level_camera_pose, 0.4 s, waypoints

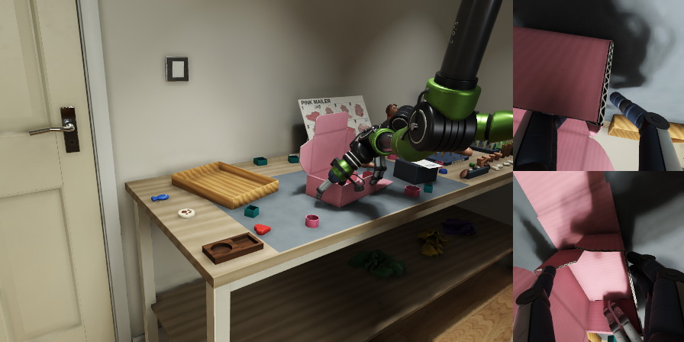R 395 408 1222, -19 98 10, 47 18 -87, 106, tips 0 -73 146, 12 48 148, -12 54 151. L 239 445 1115, -31 82 48, -74 11 -66, 34, tips 0 25 146, 12 -27 147, -12 -25 147. Base. Camera 1277, 1 32 95, 100 -3 0
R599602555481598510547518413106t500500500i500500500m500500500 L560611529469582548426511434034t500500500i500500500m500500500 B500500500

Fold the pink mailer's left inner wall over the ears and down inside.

R599603555482598508547515413092t500508503i500499500m500496501 L559612528469582548426511434014t500492499i500502499m500502499
